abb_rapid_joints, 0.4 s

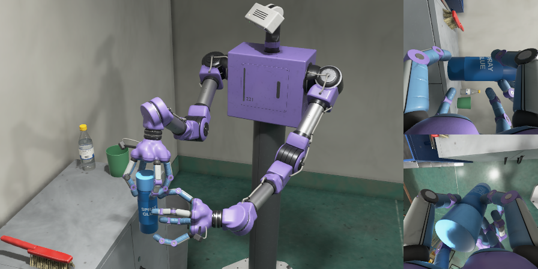R joints 60 -9 67 45 -134 -88, 808 -161 220, 36 4 -93, -75 61 -26, 62, tips 0 -42 178, 41 0 178, 0 40 177, -41 0 177. L joints 44 -11 43 -117 74 -70, 799 -123 126, 34 -94 0, 65 23 72, 121, tips 0 72 179, 69 0 179, 0 -69 179, -69 0 179. Camera 1932 601 1089, -81 -40 -44, -44 90 -2
T_ROB_R: MoveAbsJ [59.7,-8.9,66.7,44.6,-133.6,-88.3], vmax, fine, tool0;
T_ROB_R: g_MoveTo 61.8;
T_ROB_R: Set_thumb [0.0,-41.9,177.6];
T_ROB_R: Set_index [41.0,0.3,177.6];
T_ROB_R: Set_middle [0.1,39.5,177.5];
T_ROB_R: Set_ring [-40.5,0.4,177.4];
T_ROB_L: MoveAbsJ [43.8,-10.9,43.2,-116.8,73.5,-69.7], vmax, fine, tool0;
T_ROB_L: g_MoveTo 121.2;
T_ROB_L: Set_thumb [0.0,71.6,178.9];
T_ROB_L: Set_index [69.2,0.0,178.7];
T_ROB_L: Set_middle [0.0,-69.2,178.7];
T_ROB_L: Set_ring [-68.9,0.0,178.6];

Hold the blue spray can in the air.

T_ROB_R: MoveAbsJ [59.7,-8.9,66.8,44.8,-133.8,-88.2], vmax, fine, tool0;
T_ROB_R: g_MoveTo 47.1;
T_ROB_R: Set_thumb [0.0,-29.1,172.7];
T_ROB_R: Set_index [20.2,0.1,169.1];
T_ROB_R: Set_middle [0.0,20.8,169.8];
T_ROB_R: Set_ring [-21.5,-2.6,170.4];
T_ROB_L: MoveAbsJ [49.0,-12.9,33.7,-113.8,70.1,-73.7], vmax, fine, tool0;
T_ROB_L: g_MoveTo 94.0;
T_ROB_L: Set_thumb [0.0,55.1,179.2];
T_ROB_L: Set_index [54.1,0.0,178.9];
T_ROB_L: Set_middle [0.0,-54.1,178.9];
T_ROB_L: Set_ring [-54.3,0.0,178.7];
